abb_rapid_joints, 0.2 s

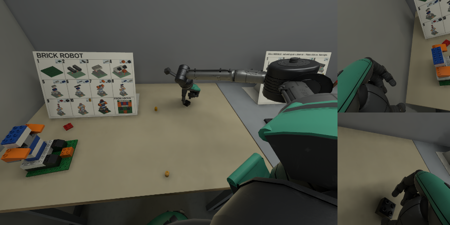R joints 90 67 -103 89 51 -82 108, 514 -480 38, 0 0 -100, 24 -97 0, 27, tips 15 17 124, 15 76 125, 6 43 74, -10 40 66, -21 39 60. L joints 105 83 -74 125 80 -85 45, 435 308 297, -1 -1 -100, -100 -8 1, 21, tips 15 -21 124, 15 -72 125, 7 -43 74, -10 -40 66, -22 -39 60. Torso joints 280. Base. Head -34 40. Camera 108 -48 488, 57 -43 -69, -56 -82 5
T_ROB_R: MoveAbsJ [90.1,66.9,-102.7,89.4,51.4,-81.7,107.8], vmax, fine, tool0;
T_ROB_R: g_MoveTo 27.4;
T_ROB_R: Set_thumb [15.2,17.5,124.1];
T_ROB_R: Set_index [15.0,76.3,125.2];
T_ROB_R: Set_middle [6.3,43.4,74.1];
T_ROB_R: Set_ring [-9.7,40.2,65.9];
T_ROB_R: Set_little [-21.4,38.9,59.7];
T_ROB_L: MoveAbsJ [104.9,83.4,-73.5,124.6,80.0,-85.3,45.4], vmax, fine, tool0;
T_ROB_L: g_MoveTo 21.1;
T_ROB_L: Set_thumb [14.7,-21.5,124.5];
T_ROB_L: Set_index [14.7,-72.1,125.3];
T_ROB_L: Set_middle [6.7,-43.0,74.3];
T_ROB_L: Set_ring [-10.0,-40.0,65.7];
T_ROB_L: Set_little [-21.6,-39.3,60.0];
Set_torso [279.7];
Set_base [0.0,0.0,0.0];
Set_head [-34.4,39.9];

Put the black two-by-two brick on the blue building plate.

T_ROB_R: MoveAbsJ [88.5,66.4,-103.0,88.9,50.7,-80.3,109.0], vmax, fine, tool0;
T_ROB_R: g_MoveTo 27.8;
T_ROB_R: Set_thumb [15.3,17.4,124.2];
T_ROB_R: Set_index [14.9,76.5,125.0];
T_ROB_R: Set_middle [6.3,43.5,73.7];
T_ROB_R: Set_ring [-9.7,40.4,65.6];
T_ROB_R: Set_little [-21.1,39.0,59.4];
T_ROB_L: g_MoveTo 21.5;
T_ROB_L: Set_thumb [14.6,-21.6,124.5];
T_ROB_L: Set_index [14.7,-71.9,125.3];
T_ROB_L: Set_middle [6.6,-43.2,74.6];
T_ROB_L: Set_ring [-10.0,-40.0,65.3];
T_ROB_L: Set_little [-21.4,-39.4,60.0];
Set_base [-0.1,0.0,0.0];
Set_head [-34.3,39.9];
